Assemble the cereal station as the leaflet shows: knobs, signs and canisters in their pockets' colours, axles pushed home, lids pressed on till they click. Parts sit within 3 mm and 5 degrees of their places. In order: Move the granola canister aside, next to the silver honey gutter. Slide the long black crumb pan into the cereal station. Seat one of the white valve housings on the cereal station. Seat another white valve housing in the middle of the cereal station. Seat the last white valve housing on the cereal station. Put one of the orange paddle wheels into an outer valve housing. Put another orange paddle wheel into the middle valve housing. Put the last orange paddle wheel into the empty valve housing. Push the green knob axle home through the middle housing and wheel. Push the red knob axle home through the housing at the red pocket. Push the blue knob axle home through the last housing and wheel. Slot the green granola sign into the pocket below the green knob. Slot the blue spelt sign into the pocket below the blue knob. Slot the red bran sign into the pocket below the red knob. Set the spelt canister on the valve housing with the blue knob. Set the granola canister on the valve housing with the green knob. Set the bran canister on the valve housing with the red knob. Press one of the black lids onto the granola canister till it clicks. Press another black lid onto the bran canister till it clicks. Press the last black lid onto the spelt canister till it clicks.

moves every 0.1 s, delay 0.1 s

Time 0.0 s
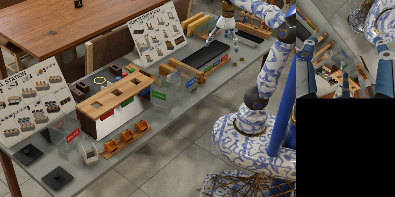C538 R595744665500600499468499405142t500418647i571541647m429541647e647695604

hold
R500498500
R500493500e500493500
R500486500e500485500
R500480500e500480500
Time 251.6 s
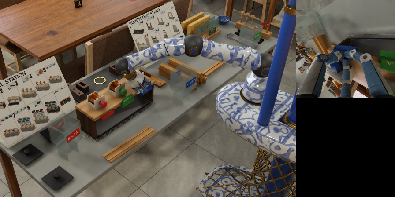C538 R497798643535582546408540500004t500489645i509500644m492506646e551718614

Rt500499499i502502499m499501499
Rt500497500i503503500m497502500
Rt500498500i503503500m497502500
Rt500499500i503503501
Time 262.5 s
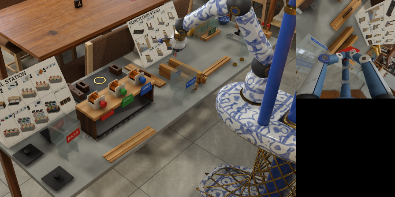C538 R534767680486584552528453584000t500493645i505502645m491505646e595665608

R457496455499462500500
R456497456499461500500
R456499456499461500500
R457500456499461501500
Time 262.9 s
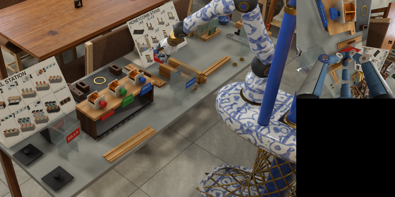C538 R515766660462585536479454586000t500493645i505502645m491505646e599663612

R457502456499461501500
R456503456500461501500
R456505456500462500500
R456507456500463500500
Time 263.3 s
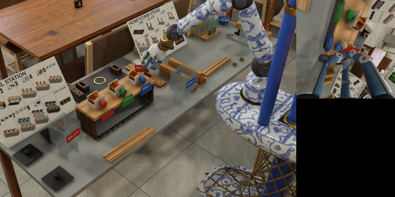C538 R497767640449585511436453561000t500493645i505502645m491505646e594666622

R456508456499464500500
R456509457499465500500
R455511456499467500500
R456512458499470500500
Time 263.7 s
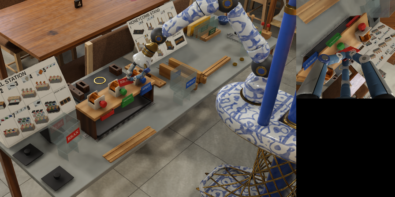C538 R478771620451586485414454522000t500493645i505502645m491505646e581678634

R460515461499474500500
R467519468499479500500
R476526476499483500500
R484531485499486501500
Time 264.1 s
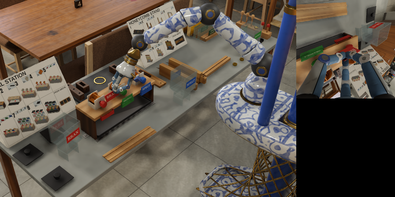C538 R465779604459586470411455492000t500493645i505502645m491505646e566695636

R492529494499492501500
R497523499499497501500
R500513500
R500505501500500500500
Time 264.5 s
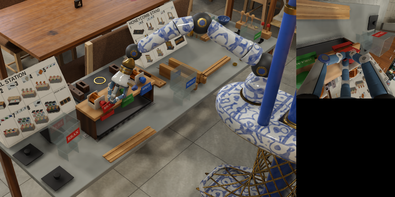C538 R463789602461585466412454486000t500493645i505502645m491505646e562704638

hold
hold
R501501500497498504500
R501501500494496508500
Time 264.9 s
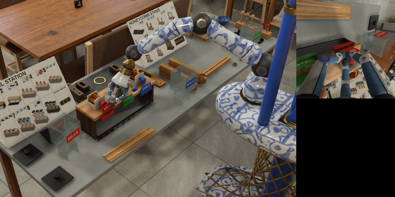C538 R463789602460584464413452485000t500493645i505502645m491505646e562704639

R501501501492496509500
R501501500492496509500
R502502500492496509500
R502502501492496509500
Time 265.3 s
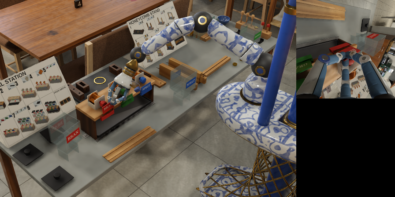C538 R463790602452574453421440487000t500493645i505502645m491505646e565708650

R501501501495497506500
hold
hold
hold
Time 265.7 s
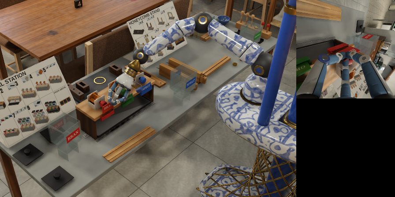C538 R463790602449569449425435488000t500493645i505502645m491505646e566712655

hold
R500501499501500504500
R501502498502501507500
R501503498503501509500
R501503498502501509500
